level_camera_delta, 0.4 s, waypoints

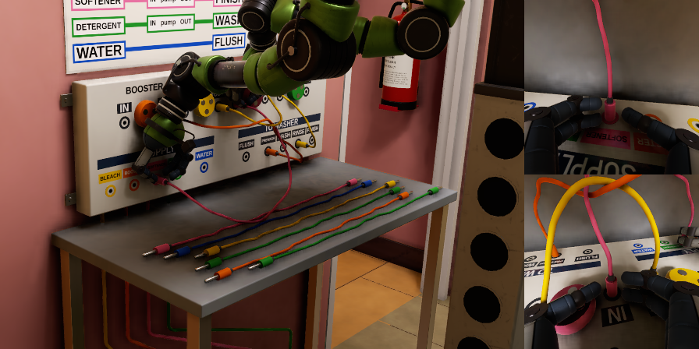R -33 319 1615, -33 94 10, -63 -14 -77, 24, tips 0 -21 130, 12 20 130, -12 19 130. L -195 451 1435, -8 97 24, -72 11 -68, 23, tips 0 21 130, 12 -20 131, -12 -19 131. Base. Camera 530, 1 29 96, 100 -4 0

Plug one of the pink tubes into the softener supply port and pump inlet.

R544465467500517518502t500499500i500501500m500501500 L528468472500480502501t500500500i500500500m500499500 B500500500
